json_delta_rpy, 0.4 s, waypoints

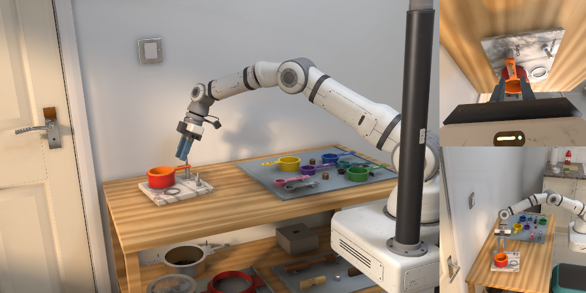R 655 480 111, -5 45 -89, -100 -10 0, 31. Base. Camera -833 854 571, 91 -32 -27, -34 -94 -6

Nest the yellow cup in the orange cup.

{"arm": {"position": {"x": -5.6, "y": -30.3, "z": 29.2}, "rotation": {"roll": -0.3, "pitch": 0.1, "yaw": -17.3}, "grip": 0.33}, "base": {"forward": -0.1, "left": 0.0, "turn_left": 0.0}}
